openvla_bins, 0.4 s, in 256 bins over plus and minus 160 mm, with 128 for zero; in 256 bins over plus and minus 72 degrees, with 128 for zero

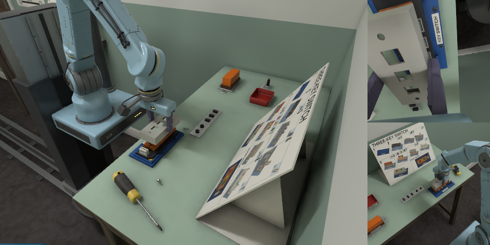R -95 -4 724, 2 80 61, -84 -31 44, 57. Camera 513, -2 -80 -61

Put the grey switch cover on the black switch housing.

127 132 132 128 128 128 183
